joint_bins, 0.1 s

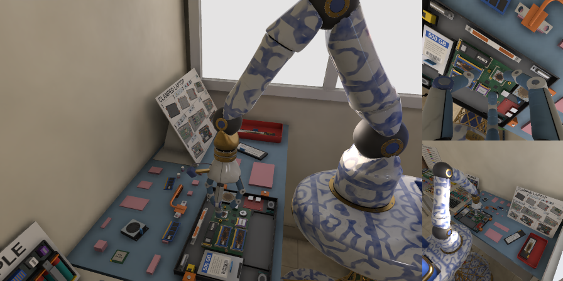R joints -15 26 -7 126 23 30 78, 423 89 862, 0 14 -99, 0 -99 -14, 49, tips 0 -36 147, 26 15 147, -27 15 147. Torso joints 528. Base. Camera 303 649 1401, 23 -84 -50, -97 -26 0

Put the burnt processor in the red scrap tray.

128 129 128 128 128 128 128 76 128 129 129 134 132 130 122 131 130 128 128 128 128
